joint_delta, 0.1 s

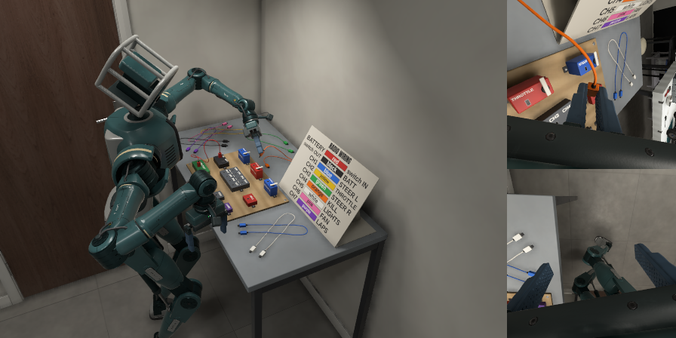R joints 113 102 -90 129 -78 111 -97, 260 -417 205, -1 1 -100, -81 -58 0, 110. L joints 101 60 -107 109 -61 40 27, 480 138 156, 23 -69 -68, -21 -72 66, 13. Torso joints 395. Base. Camera 321 -1362 1109, 7 82 -57, 100 -9 -1

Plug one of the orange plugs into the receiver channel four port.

R502498503498503504501500 L511514491569448466401487 T497 B500500500
